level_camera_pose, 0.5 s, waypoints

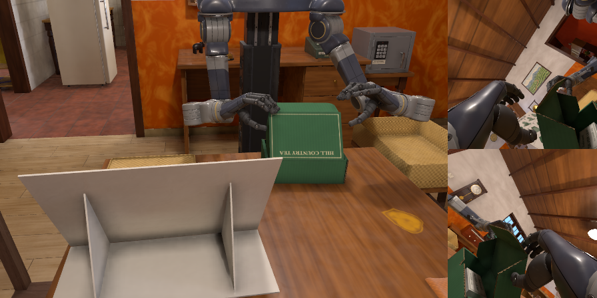R 129 379 1013, 81 42 -42, 46 -89 -1, 49, tips 15 16 124, 21 83 126, 4 78 125, -12 77 122, -28 78 109. L 347 344 987, -84 40 -36, 45 89 -8, 69, tips 16 -5 125, 21 -88 126, 4 -89 126, -12 -89 122, -27 -91 108. Base. Camera 1304, 0 43 90, 100 0 0
R532595503581542458546411499049t500500500i500500500m500500500r500500500l500500500 L587586497416540464545589492069t500500500i500500500m500500500r500500500l500500500 B500500500

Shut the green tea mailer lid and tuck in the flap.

R530596504564558450571430509030t501509499i500489499m500494499r500494500l500494500 L584585494437566459571571506096t500514500i500487500m500487500r500487500l500490495
